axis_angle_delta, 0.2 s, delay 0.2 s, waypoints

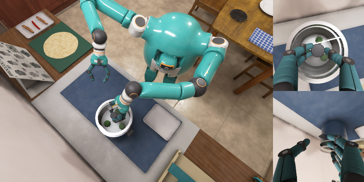R 414 -342 261, 59 9 -80, -37 91 -17, 46, tips 0 -32 145, 12 31 147, -12 31 147. L 574 -181 250, 37 -31 -87, -61 -79 2, 28, tips 0 23 145, 12 -21 146, -12 -22 147. Base. Camera 731 -32 1028, -39 -10 -92, -33 94 4

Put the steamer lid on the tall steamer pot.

right position: 0.0 0.0 0.0; rotation: 0.63 0.40 -0.67 0.2; gripper: 4.6; thumb: 0.0 0.0 0.0; index: 0.0 0.1 0.0; middle: 0.0 0.0 0.0
left position: 0.2 0.2 -1.6; rotation: 0.50 0.09 0.86 0.6; gripper: 1.3; thumb: 0.0 -1.6 -0.6; index: 0.0 1.2 -0.4; middle: 0.0 1.3 -0.4
base: -0.1 0.0 0.0
